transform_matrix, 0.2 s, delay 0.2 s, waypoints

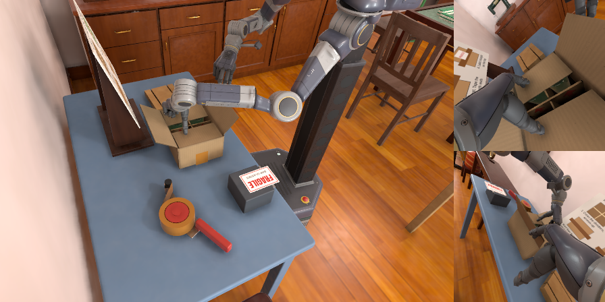R 370 -45 154, 16 22 -96, 57 78 27, 96, tips 15 -12 123, 24 106 124, 9 104 125, -10 40 66, -21 39 60. L 585 93 120, 1 -1 -100, -15 99 -1, 96, tips 15 11 123, 24 -106 124, 5 -106 126, -10 -40 66, -21 -39 59. Base. Camera 704 914 825, -25 -65 -72, -95 29 7
right matrix: -0.806 0.571 0.159 0.370 0.592 0.776 0.218 -0.045 0.001 0.270 -0.963 0.154; gripper: 0.096; thumb: 0.015 -0.012 0.123; index: 0.024 0.106 0.124; middle: 0.009 0.104 0.125; ring: -0.010 0.040 0.066; little: -0.021 0.039 0.060
left matrix: -0.989 -0.149 0.009 0.585 -0.149 0.989 -0.010 0.093 -0.007 -0.011 -1.000 0.120; gripper: 0.096; thumb: 0.015 0.011 0.123; index: 0.024 -0.106 0.124; middle: 0.005 -0.106 0.126; ring: -0.010 -0.040 0.066; little: -0.021 -0.039 0.059
base: 0.000 0.000 0.000

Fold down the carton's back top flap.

right matrix: -0.807 0.573 0.146 0.417 0.591 0.781 0.202 -0.039 0.001 0.249 -0.968 0.171; thumb: 0.016 -0.012 0.123; index: 0.024 0.107 0.124; middle: 0.006 0.107 0.125; little: -0.021 0.039 0.059
left matrix: -0.988 -0.153 -0.002 0.586 -0.153 0.988 0.003 0.093 0.001 0.003 -1.000 0.114; thumb: 0.017 0.009 0.123; index: 0.023 -0.106 0.124; middle: 0.004 -0.110 0.125; little: -0.021 -0.039 0.058
